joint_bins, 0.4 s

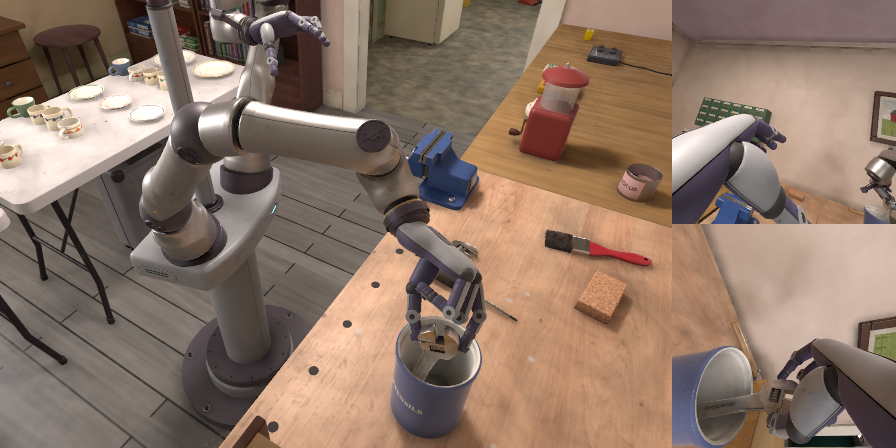R joints 2 30 59 104 -52 -160, 645 -475 228, 3 -70 -71, 95 -19 23, 19, tips 15 22 137, 25 83 138, 5 31 79, -11 28 71. L joints -92 -27 133 90 -75 -45, 241 71 370, 65 -66 -37, -73 -41 -55, 106, tips 17 12 136, 28 -115 137, 5 -116 138, -18 -116 134. Camera 621 -857 739, -23 72 -66, 96 29 0

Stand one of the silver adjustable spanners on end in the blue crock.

133 134 133 132 134 127 11 128 128 128 128 128 128 128 128 128 128 128 128 128 128 128 128 128 128 255 128 128 128 128 128 128 128 128 128 128 128 128
